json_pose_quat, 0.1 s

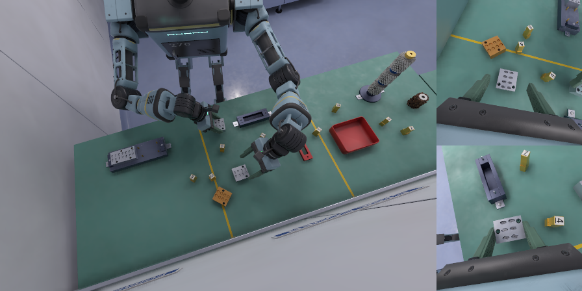R 483 103 852, -4 55 -84, 100 9 2, 55. L 690 207 894, 15 -58 -80, -96 -27 1, 78. Base. Camera 912 125 1647, -38 -3 -92, 4 100 -5
{"right": {"position": [0.483, 0.103, 0.852], "rotation": [0.206, -0.643, -0.710, -0.199], "gripper": 0.055}, "left": {"position": [0.690, 0.207, 0.894], "rotation": [0.194, 0.757, -0.573, 0.247], "gripper": 0.078}, "base": [0.000, 0.000, 0.000]}

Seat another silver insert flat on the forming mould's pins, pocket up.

{"right": {"position": [0.490, 0.084, 0.879], "rotation": [0.190, -0.710, -0.642, -0.219], "gripper": 0.045}, "left": {"position": [0.690, 0.198, 0.862]}}
